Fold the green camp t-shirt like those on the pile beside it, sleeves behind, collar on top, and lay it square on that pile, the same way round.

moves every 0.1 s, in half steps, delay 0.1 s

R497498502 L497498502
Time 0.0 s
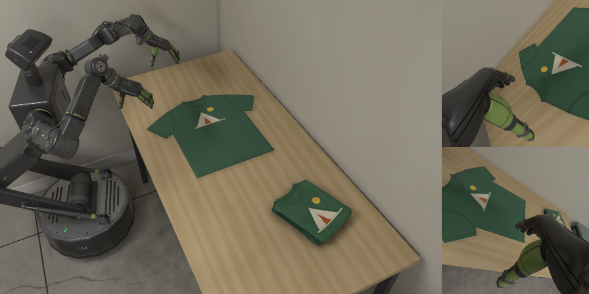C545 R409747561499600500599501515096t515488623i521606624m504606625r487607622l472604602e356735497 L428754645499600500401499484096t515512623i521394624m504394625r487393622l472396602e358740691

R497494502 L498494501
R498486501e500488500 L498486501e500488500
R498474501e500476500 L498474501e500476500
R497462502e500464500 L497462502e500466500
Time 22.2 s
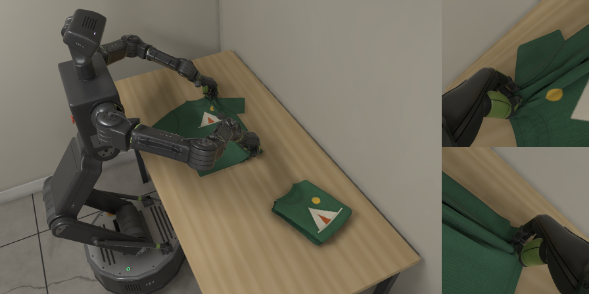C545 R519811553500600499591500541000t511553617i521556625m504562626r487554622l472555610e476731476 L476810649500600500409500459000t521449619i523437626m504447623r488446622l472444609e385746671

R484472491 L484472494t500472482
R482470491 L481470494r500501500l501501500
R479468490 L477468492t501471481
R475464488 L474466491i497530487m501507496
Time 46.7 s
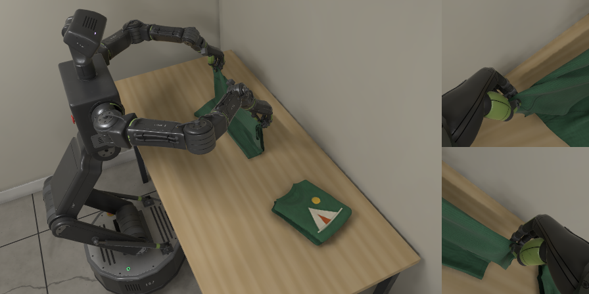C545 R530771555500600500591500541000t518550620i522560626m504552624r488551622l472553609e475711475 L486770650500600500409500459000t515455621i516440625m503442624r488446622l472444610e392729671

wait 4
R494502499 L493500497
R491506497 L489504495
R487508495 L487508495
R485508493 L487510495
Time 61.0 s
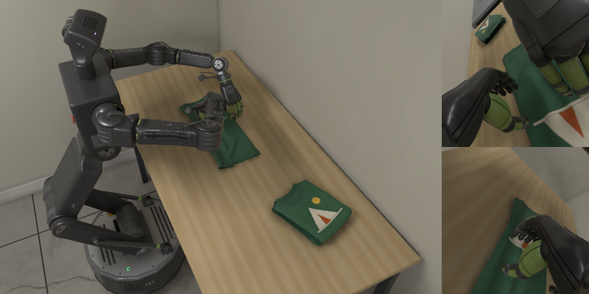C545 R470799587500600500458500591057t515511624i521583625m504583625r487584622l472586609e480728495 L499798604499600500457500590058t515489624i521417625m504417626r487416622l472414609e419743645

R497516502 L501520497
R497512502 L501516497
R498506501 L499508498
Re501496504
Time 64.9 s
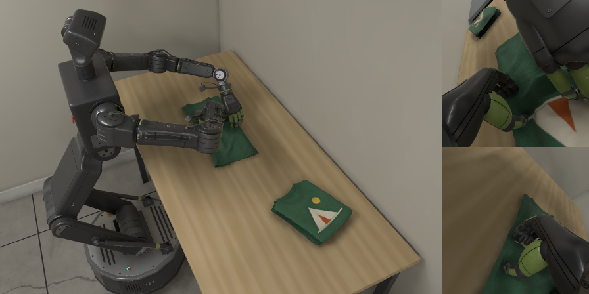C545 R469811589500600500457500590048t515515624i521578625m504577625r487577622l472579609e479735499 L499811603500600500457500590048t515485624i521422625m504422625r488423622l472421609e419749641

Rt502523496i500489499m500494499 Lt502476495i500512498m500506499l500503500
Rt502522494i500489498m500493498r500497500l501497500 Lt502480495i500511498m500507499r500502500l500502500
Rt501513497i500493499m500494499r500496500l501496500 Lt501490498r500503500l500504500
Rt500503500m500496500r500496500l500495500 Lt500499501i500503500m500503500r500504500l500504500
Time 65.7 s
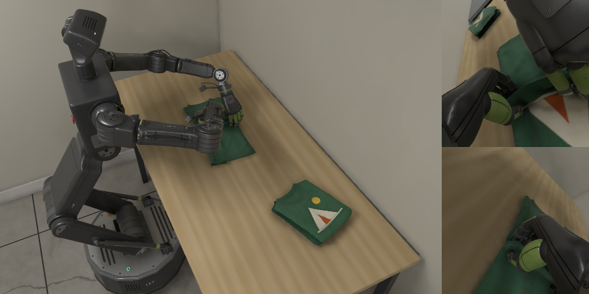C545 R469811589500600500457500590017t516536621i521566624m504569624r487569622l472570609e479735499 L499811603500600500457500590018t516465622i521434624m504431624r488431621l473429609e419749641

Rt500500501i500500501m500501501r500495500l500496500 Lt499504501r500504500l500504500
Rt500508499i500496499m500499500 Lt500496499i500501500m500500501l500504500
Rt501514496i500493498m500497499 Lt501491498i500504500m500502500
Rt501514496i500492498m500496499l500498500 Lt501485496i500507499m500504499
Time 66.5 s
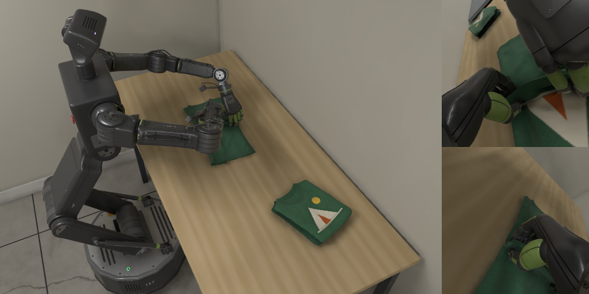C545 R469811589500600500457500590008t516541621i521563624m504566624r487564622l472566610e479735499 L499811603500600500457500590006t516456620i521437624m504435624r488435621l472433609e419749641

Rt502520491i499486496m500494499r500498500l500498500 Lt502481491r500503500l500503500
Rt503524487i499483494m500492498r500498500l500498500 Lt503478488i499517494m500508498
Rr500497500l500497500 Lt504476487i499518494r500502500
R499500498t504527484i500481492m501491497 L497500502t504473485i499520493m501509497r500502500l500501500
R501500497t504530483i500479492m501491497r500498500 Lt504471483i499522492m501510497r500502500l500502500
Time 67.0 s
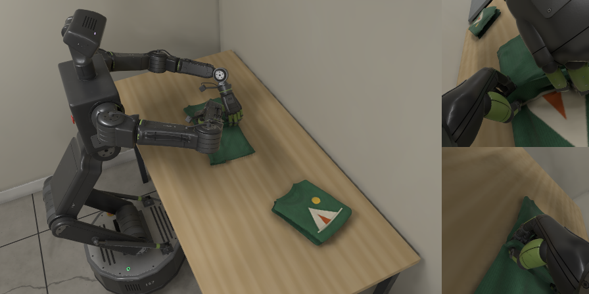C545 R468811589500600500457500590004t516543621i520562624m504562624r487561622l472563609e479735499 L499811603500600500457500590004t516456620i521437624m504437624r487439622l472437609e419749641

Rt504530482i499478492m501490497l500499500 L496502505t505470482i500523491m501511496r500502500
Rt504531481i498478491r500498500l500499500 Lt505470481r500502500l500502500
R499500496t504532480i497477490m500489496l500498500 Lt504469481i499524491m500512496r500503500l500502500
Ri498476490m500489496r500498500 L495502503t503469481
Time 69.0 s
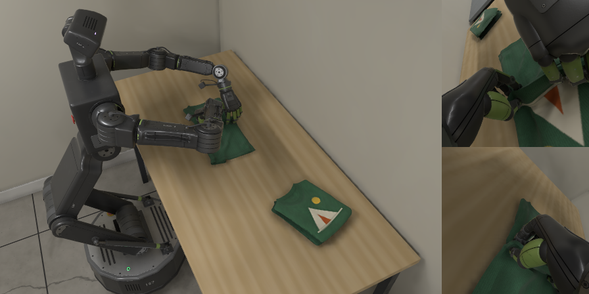C545 R469807588500600500457500590002t515544622i516562625m504560624r487556622l472557609e479733497 L498807605500600500457500590000t516453621i530441625m505438625r487445621l472443609e419747643

R496462498e503472498 L498462501
R496460498e503472501 L498460501
R497456499e502478499 L497456499
R496456501 L500454500
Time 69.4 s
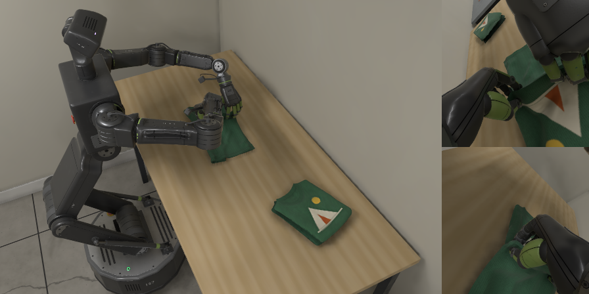C545 R469798588500600500457500590002t515544622i516562625m504560624r487556622l472557609e480728496 L499799605500600500457500590000t516453621i530441625m505438625r487445621l472443609e419744645

R494458499 L497456499m500515494
R496456498 L498454501
R496458498 L500456500r500501500
R496458498 L497460499t505468479l500501500
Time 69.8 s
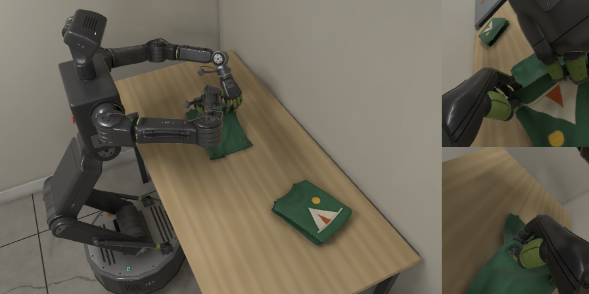C545 R468789588500600500457500590002t515544622i516562625m504560624r487556622l472557609e480723495 L499789605500600500457500590000t516453621i530441625m504438626r487445621l472443609e419739647

R496462498 L497462499i490522490
R497464499 L498464501
R496468501 L500468500
R494472499e499482503 L500470500i496525489
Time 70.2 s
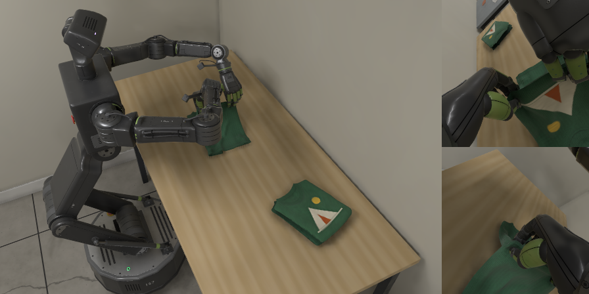C545 R468782588500600500457500590002t515544622i516562625m504560624r487557622l472557609e480720494 L499782605500600500457500590000t513453620i523439626m503438626r487446621l472444609e419736647

R496478498 L497476499
R496482498 L498482501
R497490499 L498490501i498526488
hold
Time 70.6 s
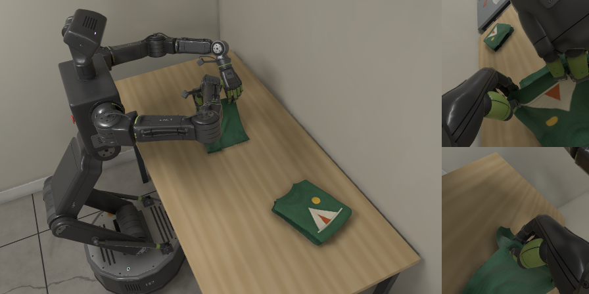C545 R468777588500600500457500590002t515543622i516562625m504560624r487557622l472557609e480717494 L499778605500600500457500590000t513453620i522439626m503438626r487446621l472444609e420733648

hold
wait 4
R494492499 L497492499
R496484498 L497486499
R496478498 L497480499
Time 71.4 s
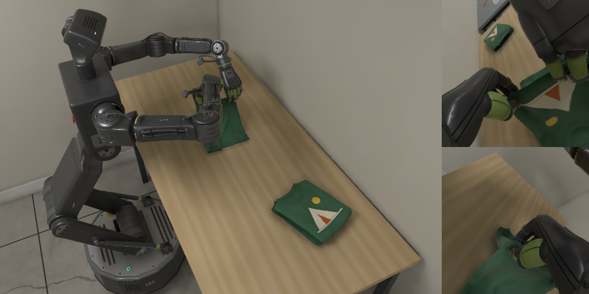C545 R468777588499600500457500590002t515543622i516562625m504560624r487557622l472557609e480716494 L499777605499600500457500590000t512453620i520439626m503438626r487446621l472444609e420733648

R494476499 L497476499e504480499
R494474499 L497472499e504478499
R496472498 L496470501
R496468498 L494468499
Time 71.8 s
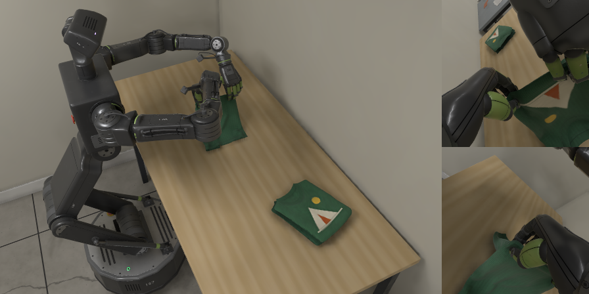C545 R468772588499600500457500590002t515543622i516562625m504560624r487557622l472557609e480714493 L499772605500600500457500590000t512453620i520439626m503438626r487446621l472444609e420729648

R494466499 L494466499
R494464499 L496464498
R496464498e497476502 L496464498
R497462499e497476502 L494462499
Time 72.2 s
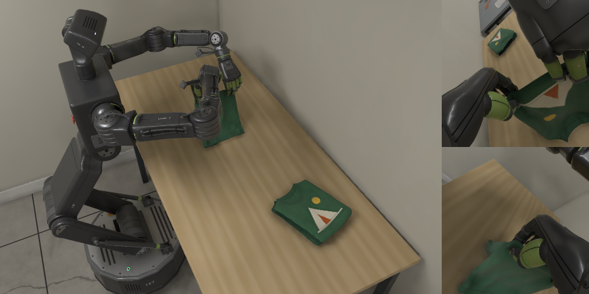C545 R468765588499600500457500590002t515543622i516562625m504560624r487557622l472557609e479712493 L498765604500600500457500590000t512453620i520439626m503438626r487446621l472444609e420726649

R496462498499500498500 L496462501
R497464495499496498500 L494464502502496499500
R498464494500490500500 L492464503500490500500
R499466491500486500500 L490464507500486500500
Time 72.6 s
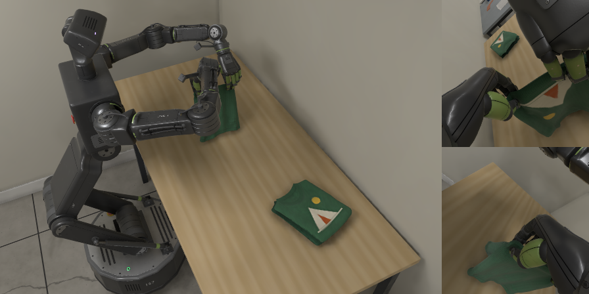C545 R468758587500600500456500590002t515543622i516562625m504560624r487557622l472557609e478707492 L497758604500600500456500590000t512453620i520439626m503438626r487446621l472444609e420723649

R497466492500486500500 L490466507500486500500
R499468491500486500500 L490468507500486500500
R499470491500486500500 L490472507500486500500
R499474491500486500500 L491474504500486500500
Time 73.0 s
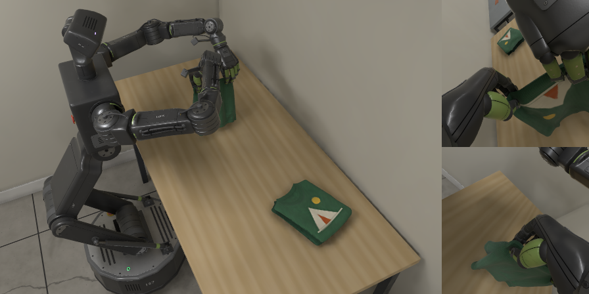C545 R468751586500600500447500585002t515544622i516562625m504560624r487557622l472557609e478706492 L496751606500600500447500585000t512453620i520439626m503438626r487446621l472444609e417719652

R500478493499486498500i504474489 L491476504500486500500
R500480493499488498500r500498499 L492480506500488500500
R501482494500490500500 L492482506500488500500
R500484493500490500500 L492484503500488500500
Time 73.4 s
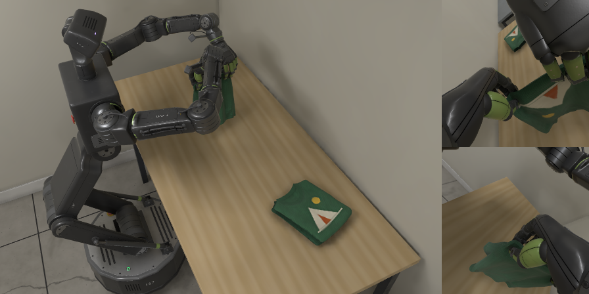C545 R468746584500600500439500579002t516544622i517562625m504560624r487557622l472557609e478706494 L494746607500600500439500579000t512453620i520439626m503438626r487446622l472444609e415717655

R500488493498490501500 L492486503500490500500
R499490496500492500500 L492490503500492500500e492488506
R499492496500492500500e499494506 L492492503500492500500
R499494496499494498500 L494494502500494500500
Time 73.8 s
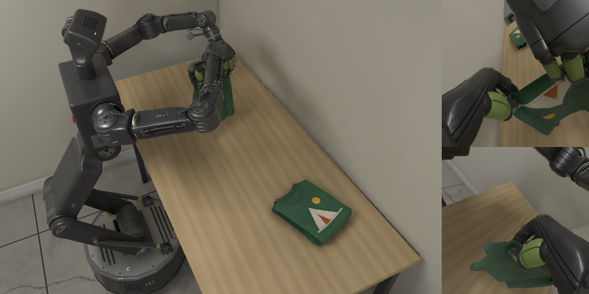C545 R469744583500600500433500574002t516544622i517562625m504560624r487556622l472557609e478706495 L493744608500600500433500574000t511453620i520439626m503438626r487445622l472444609e413715656

R499494496499494498500 L496494501500496500500
hold
L497498499500498500500
hold
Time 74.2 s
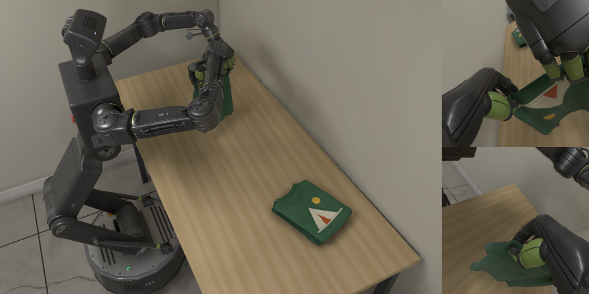C545 R469743583500600499430500572002t516544622i517562625m504560624r487556622l472557609e478705495 L492743608500600500431500572000t511453620i520439626m503438626r487445622l472444609e412713657

hold
hold
hold
hold
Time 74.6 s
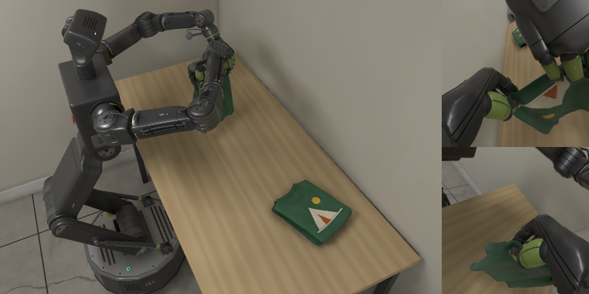C545 R469743583500600499430500572002t516544622i517562625m504560624r487556622l472557609e478705495 L492743608500600500430500572000t511453620i520439626m503438626r487445622l472444609e412713657

hold
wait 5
R497498499 L498498501
R494498502 L495498503 B501499499
R489498505 L488498508 B502498497
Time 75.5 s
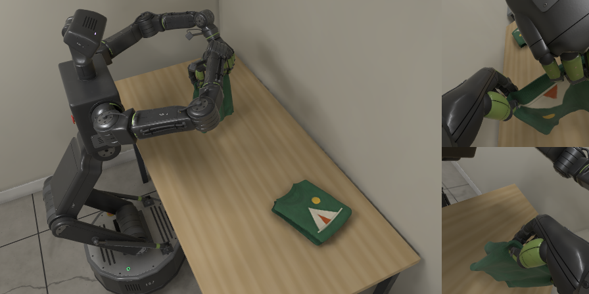C545 R469743583500600499430500572002t516544622i517562625m504560624r487556622l472557609e478705495 L492743608500600500430500572000t511453620i520439626m503438626r487445622l472444609e412713657

R487498509500498500500 L485498510502498499500t509468480 B503497495
R484498511 L483498514502496499500 B504495494
R479498515500496500500 L476498519500496500500 B506494493
R475498517 L473498521 B507493491
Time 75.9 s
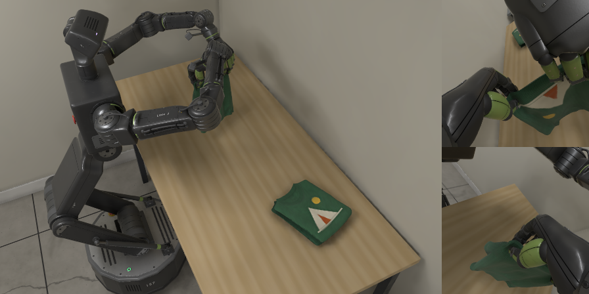C545 R469743583500600499431500572002t516544622i517562625m504560624r487556622l472557609e479705495 L492743608500600500430500572000t511452620i520439626m503438626r487445622l472444609e412714659

R473498521500496500500 L471498525500496500500m502516493r500501500 B507492489
R470498523500496500500 L467496530500494500500 B508491488
R465498524502494499500 L461496532500494500500 B509490488
R462498526502494499500e498492528 L460496533500494500500 B510489487
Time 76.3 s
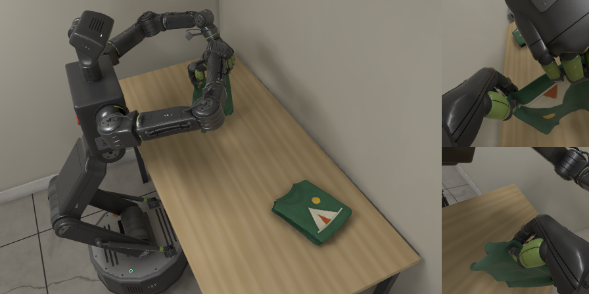C545 R469743583500600499431501572002t516544622i517562625m504560624r487556622l472557609e482704495 L492743609500600500430501572000t511452620i520439626m503438626r487445622l472444609e413715661

R462498529500494500500e497492531 L458498534501494502500 B510489486
R462498529500494500500e498494536 L456498535501494502500 B510488485
R460498530500494500500e498496536 L456498538500494500500 B511488484
R459498528500494500500e497498538 L456498538500494500500 B511488484
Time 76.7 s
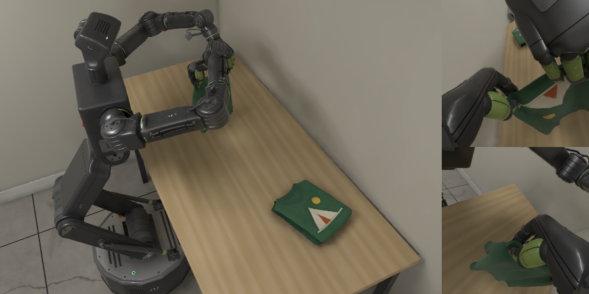C545 R469743583500600499430501572002t516544622i517562625m504560624r487556622l472557609e486703494 L492743609500600500430500571000t511452620i520439626m503438626r487445622l472444609e415716663

R460498530501494502500e496496537 L456498538500494500500 B511488485
R460498530501494502500 L455498536500494500500 B511488485
R460498530500494500500 L456496535501494502500 B511488485
R463498528502494499500 L458498534501494502500 B510489485
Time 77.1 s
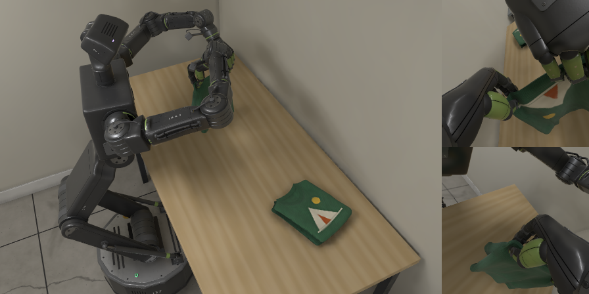C545 R469743583499600499430500572002t516544622i517562625m504560624r487556622l472557609e489702494 L492743608501600500430501572000t511452620i520439626m503438626r487445622l472444609e416717665

R464498525502496499500 L460498533 B510489486
R465498524500496500500 L461496532500496500500 B509490487
R469498522500496500500 L466496528500494500500 B508491488
R472498519500496500500 L469498526 B508492489
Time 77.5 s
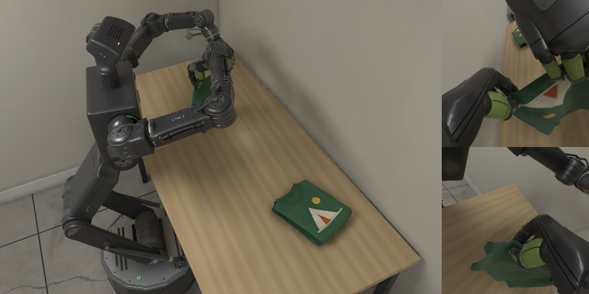C545 R469743583500600499431500572002t516544622i517562625m504560624r487556622l472557609e492701494 L492743608500600500431500572000t511452620i520439626m503438626r487445622l472444609e417718664

R474498518500496500500 L472498522500496500500 B507492491
R479498515500496500500e495494521 L476498519 B506493492
R484498509 L481496515501498502500 B505495493
R487496506502498499500 L485496510501498502500 B504496495
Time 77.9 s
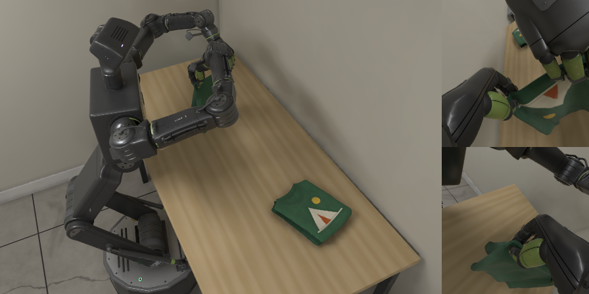C545 R469743583500600499431500572002t516544622i517562625m504560624r487556622l472557609e493701494 L493743608500600500431500572000t511452620i520439626m503438626r487445622l472444609e416719664

R491498504 L490498507500498500500 B502497497
L494498502
R496498498
hold
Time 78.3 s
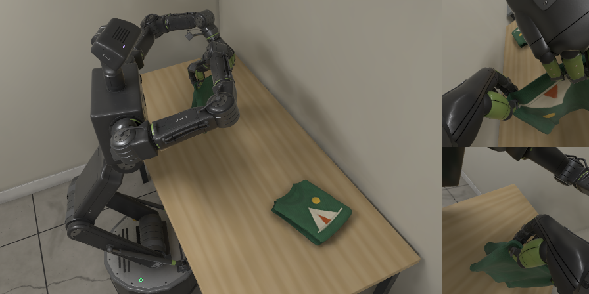C545 R469743583500600500431500572002t516544622i517562625m504560624r487556622l472557609e494700493 L492743608500600500431500572000t511452620i520439626m503438626r487445622l472444609e417719663

hold
hold
hold
L499496498
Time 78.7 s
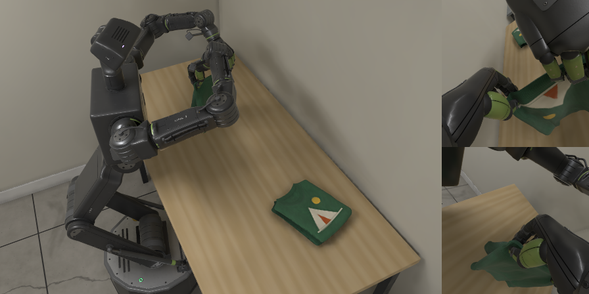C545 R469743583500600500431500572002t516544622i517562625m504560624r487556622l472557609e494700494 L492743608500600500431500572000t511452620i520439626m503438626r487445622l472444609e417719663

hold
hold
hold
hold
